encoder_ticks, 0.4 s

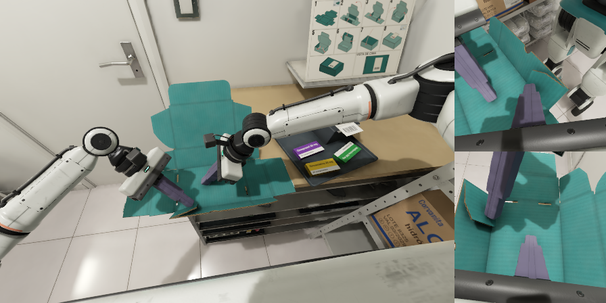R joints 90 29 -115 106 87 -36 171, 416 20 859, 5 51 -86, 100 -9 1, 0. L joints 35 38 -44 104 92 -89 110, 345 74 876, -32 -59 -74, -88 48 0, 0. Torso joints 390. Base. Head -8 52. Camera 143 -11 1352, 61 -9 -79, -14 -99 0
3071,2376,739,3254,3040,1644,3991,0,2447,2482,1546,3232,3090,1035,3297,0,390,0,0,2048,1957,2640

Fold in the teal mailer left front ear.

3060,2369,733,3244,3039,1645,3988,0,2404,2563,1631,3318,3144,1087,3398,0,389,0,0,2048,1955,2640
